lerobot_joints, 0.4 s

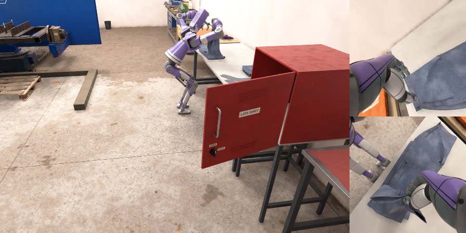R joints 148 23 -74 108 117 -106 1, 375 -50 1020, 2 -61 -79, 1 79 -61, 0, tips 17 47 121, 22 61 126, 5 56 125, -13 52 122. L joints 67 132 -20 107 129 -63 0, 386 438 1052, -11 0 -99, -99 0 11, 52, tips 14 -13 124, 21 -80 126, 4 -80 125, -13 -80 122. Torso joints 262. Base. Camera -580 -3186 1742, 13 86 -50, 99 -14 0
{"right_j1.pos": 148.4, "right_j2.pos": 23.0, "right_j3.pos": -74.2, "right_j4.pos": 107.9, "right_j5.pos": 116.6, "right_j6.pos": -106.1, "right_j7.pos": 1.0, "right_grip.pos": 0, "right_thumb_x.pos": 17.4, "right_thumb_y.pos": 47.1, "right_thumb_z.pos": 120.5, "right_index_x.pos": 22.4, "right_index_y.pos": 60.5, "right_index_z.pos": 126.0, "right_middle_x.pos": 4.6, "right_middle_y.pos": 56.3, "right_middle_z.pos": 124.9, "right_ring_x.pos": -12.6, "right_ring_y.pos": 51.7, "right_ring_z.pos": 121.5, "left_j1.pos": 66.6, "left_j2.pos": 132.1, "left_j3.pos": -19.9, "left_j4.pos": 107.1, "left_j5.pos": 129.1, "left_j6.pos": -63.2, "left_j7.pos": -0.2, "left_grip.pos": 54, "left_thumb_x.pos": 14.4, "left_thumb_y.pos": -13.2, "left_thumb_z.pos": 124.4, "left_index_x.pos": 20.9, "left_index_y.pos": -80.3, "left_index_z.pos": 125.6, "left_middle_x.pos": 3.8, "left_middle_y.pos": -80.3, "left_middle_z.pos": 125.1, "left_ring_x.pos": -12.9, "left_ring_y.pos": -80.5, "left_ring_z.pos": 121.9, "t1.pos": 261.7, "forward.pos": 0.0, "left.pos": 0.0, "turn_left.pos": 0.0}

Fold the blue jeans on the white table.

{"right_j1.pos": 148.3, "right_j2.pos": 11.5, "right_j3.pos": -79.9, "right_j4.pos": 101.6, "right_j5.pos": 114.6, "right_j6.pos": -103.9, "right_j7.pos": 3.9, "right_grip.pos": 0, "right_thumb_x.pos": 21.1, "right_thumb_y.pos": 78.3, "right_thumb_z.pos": 100.2, "right_index_x.pos": 19.2, "right_index_y.pos": 31.5, "right_index_z.pos": 111.9, "right_middle_x.pos": 5.0, "right_middle_y.pos": 43.9, "right_middle_z.pos": 118.6, "right_ring_x.pos": -12.6, "right_ring_y.pos": 51.2, "right_ring_z.pos": 121.5, "left_j1.pos": 66.7, "left_j2.pos": 132.1, "left_j3.pos": -19.8, "left_j4.pos": 107.0, "left_j5.pos": 129.2, "left_j6.pos": -63.4, "left_j7.pos": -0.3, "left_grip.pos": 55, "left_thumb_x.pos": 14.5, "left_thumb_y.pos": -12.9, "left_thumb_z.pos": 124.4, "left_index_x.pos": 20.9, "left_index_y.pos": -80.5, "left_index_z.pos": 125.6, "left_middle_x.pos": 3.8, "left_middle_y.pos": -80.3, "left_middle_z.pos": 125.0, "left_ring_x.pos": -12.8, "left_ring_y.pos": -80.4, "left_ring_z.pos": 121.9, "t1.pos": 260.5, "forward.pos": 0.0, "left.pos": 0.0, "turn_left.pos": 0.0}
